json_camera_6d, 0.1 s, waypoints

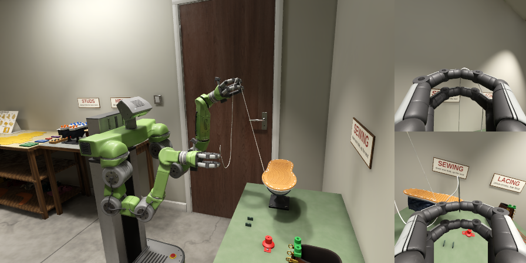R 99 124 1016, 94 4 -35, -35 -1 -94, 0, tips 18 -7 130, 18 5 131, -18 6 130, -18 -6 130. L 202 -227 1133, 67 -29 -69, -71 4 -71, 0, tips 18 6 132, 18 -5 133, -18 -5 133, -18 6 133. Base. Camera 1444, -5 -97 -24
{"right": {"position": [0.099, 0.124, 1.016], "rotation": [0.042, -0.999, -0.002, -0.347, -0.013, -0.938], "gripper": 0.000, "thumb": [0.018, -0.007, 0.130], "index": [0.018, 0.005, 0.131], "middle": [-0.018, 0.006, 0.130], "ring": [-0.018, -0.006, 0.130]}, "left": {"position": [0.202, -0.227, 1.133], "rotation": [-0.232, -0.956, 0.177, -0.707, 0.040, -0.707], "gripper": 0.000, "thumb": [0.018, 0.006, 0.132], "index": [0.018, -0.005, 0.133], "middle": [-0.018, -0.005, 0.133], "ring": [-0.018, 0.006, 0.133]}, "base": [0.000, 0.000, 0.000]}

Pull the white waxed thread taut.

{"right": {"position": [0.146, 0.140, 1.080], "rotation": [-0.037, -0.979, -0.200, -0.284, 0.203, -0.937], "gripper": 0.000, "thumb": [0.018, -0.005, 0.129], "index": [0.018, 0.002, 0.128], "middle": [-0.018, 0.002, 0.127], "ring": [-0.018, -0.002, 0.128]}, "left": {"position": [0.192, -0.267, 1.141], "rotation": [-0.243, -0.957, 0.156, -0.703, 0.063, -0.708], "gripper": 0.000, "thumb": [0.018, 0.000, 0.128], "index": [0.018, 0.005, 0.127], "middle": [-0.018, 0.004, 0.127], "ring": [-0.018, -0.004, 0.127]}, "base": [0.000, 0.000, 0.001]}
